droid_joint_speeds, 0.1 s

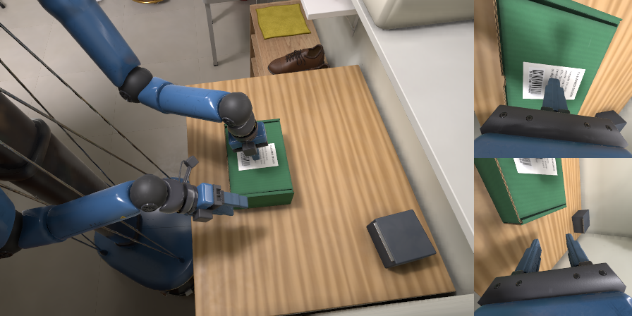R joints -11 -27 130 -7 -52 100, 437 -171 153, 78 5 -62, 62 2 78, 50. L joints -31 13 96 -7 -99 -58, 498 -1 107, 21 1 -98, 98 5 21, 0. Torso joints 794. Base. Camera 460 -423 868, -2 48 -88, 100 -4 -4

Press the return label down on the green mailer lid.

[-0.02, -0.02, 0.02, -0.03, 0.00, 0.03, 0.47, -0.18, -0.29, 0.45, -0.04, -0.17, 0.15, 1.00, 0.000, 0.004, 0.000, 0.00]
